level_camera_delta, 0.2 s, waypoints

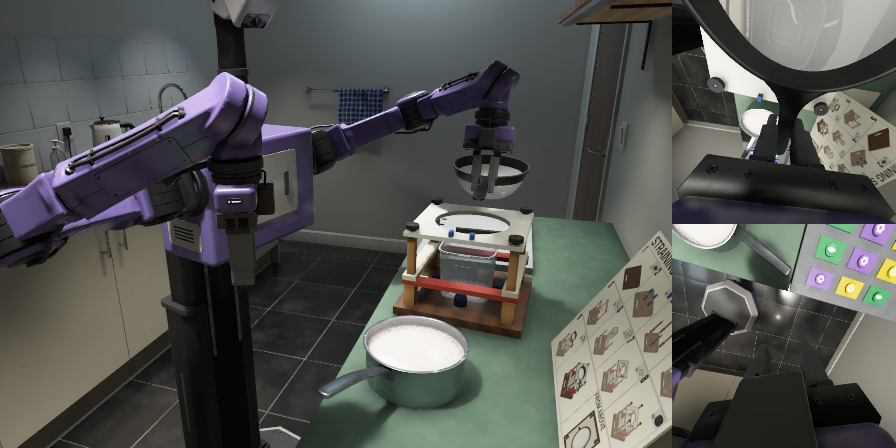R -129 276 626, 0 100 0, 10 0 -100, 42. L 298 269 1005, -13 96 -24, 92 3 -38, 21. Base. Camera 578, -1 32 95, 100 2 0

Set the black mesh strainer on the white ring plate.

R499500499500500500500 L500500499500500500479 B492500532
